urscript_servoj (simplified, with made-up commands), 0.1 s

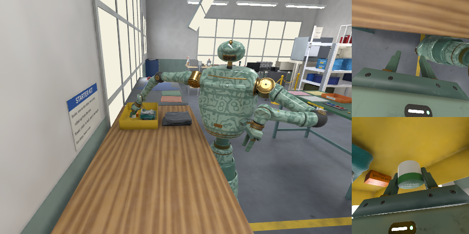R joints -40 94 -45 54 25 13 -40, 101 -857 874, 13 -48 -87, 97 23 2, 55. L joints 40 66 -47 137 101 -98 31, 337 230 999, 13 -24 -96, -87 -49 1, 50. Torso joints 397. Base. Camera 1321 380 1518, -79 -49 -36, -53 85 2
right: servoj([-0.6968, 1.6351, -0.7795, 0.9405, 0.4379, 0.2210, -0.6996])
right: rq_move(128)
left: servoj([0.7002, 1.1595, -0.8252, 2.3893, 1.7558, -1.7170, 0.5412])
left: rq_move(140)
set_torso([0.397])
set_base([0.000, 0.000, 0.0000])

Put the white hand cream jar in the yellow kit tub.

right: servoj([-0.6608, 1.5353, -0.6713, 0.8542, -0.0518, 0.2226, -0.3514])
right: rq_move(151)
set_base([0.000, 0.000, -0.0002])
